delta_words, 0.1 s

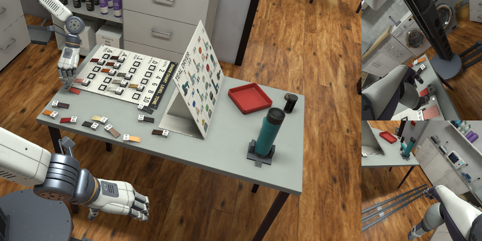R -81 740 398, 0 100 0, 96 0 27, 96, tips 15 -12 123, 21 106 124, 4 106 125, -13 107 122, -28 104 102. L -391 963 1123, 0 100 1, 21 -1 98, 20, tips 15 -22 124, 15 -71 125, 7 -44 74, -10 -41 66, -21 -39 60. Base. Camera 1827, 7 72 69, 100 -9 0

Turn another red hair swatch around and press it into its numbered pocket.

R right 0 L left 2 down 5 near 3 tipaway 0 open 1t500500500i500500500m500500500r500501500l500500499
